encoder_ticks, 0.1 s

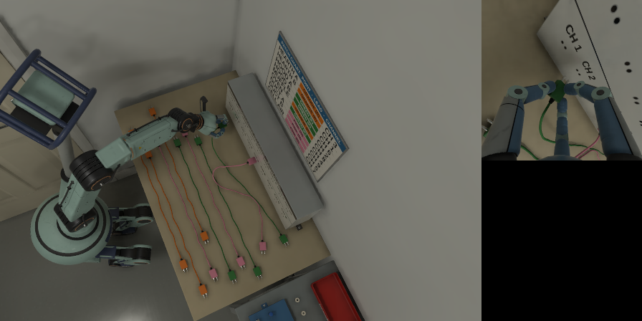R joints -38 7 92 -30 30 92, 558 340 81, 62 30 -72, 68 -66 32, 20, tips 0 -20 146, 11 6 143, -19 12 147. Torso joints 5. Base. Camera 496 -347 1478, 9 35 -93, 100 -4 8
1614,2125,3092,1705,2385,3097,20,0,-20,146,11,6,143,-19,12,147,5,0,0,2048

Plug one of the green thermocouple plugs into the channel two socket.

1586,2151,3060,1585,2443,3278,5,0,-12,143,9,5,142,-10,3,142,5,0,0,2048
